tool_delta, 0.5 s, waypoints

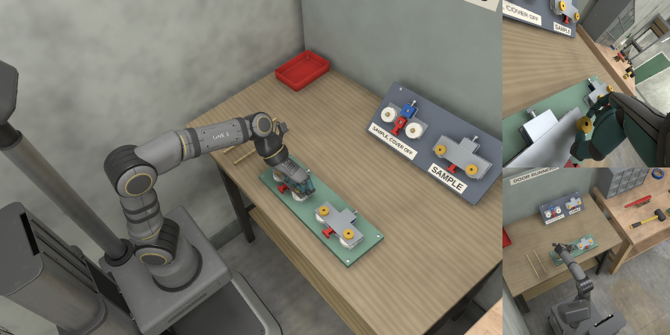R -19 849 595, -1 100 1, 72 1 -69, 16, tips 14 20 91, 14 59 92, 6 37 56. Base. Camera 891, -13 77 62, 99 17 0

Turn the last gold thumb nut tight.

R500501499499499378499t500500500i500500500m500499505
